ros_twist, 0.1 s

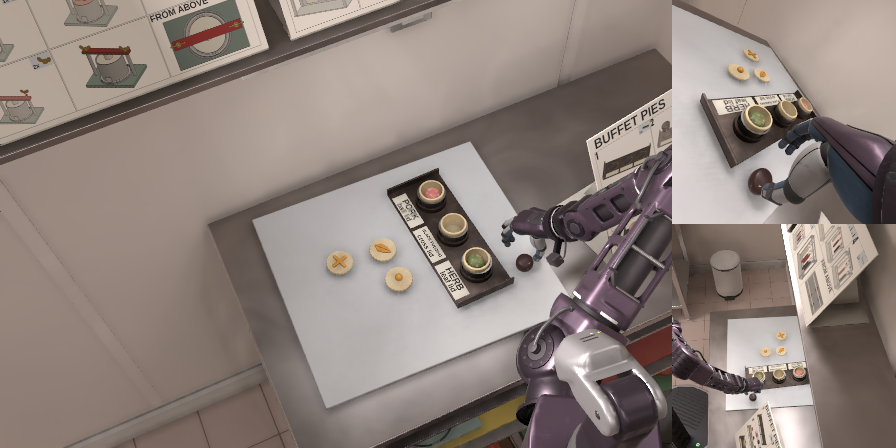R 85 -516 81, 0 0 -100, 82 -57 0, 47, tips 12 10 105, 20 69 105, 5 69 105, -8 34 55, -18 33 50. Base. Camera 239 305 1374, 14 -55 -83, -99 -12 -9

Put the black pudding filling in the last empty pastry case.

twist: {linear: {x: -0.009, y: -0.001, z: -0.023}, angular: {x: 0.00, y: -0.01, z: -0.04}}
gripper: {position: 0.047}
thumb: {thumb_x: 0.000, thumb_y: 0.000, thumb_z: 0.000}
index: {index_x: 0.000, index_y: 0.000, index_z: 0.000}
middle: {middle_x: 0.000, middle_y: 0.000, middle_z: 0.000}
ring: {ring_x: 0.000, ring_y: 0.000, ring_z: 0.000}
little: {little_x: 0.000, little_y: 0.000, little_z: 0.000}
cmd_vel: {linear: {x: 0.000, y: 0.000}, angular: {z: 0.00}}
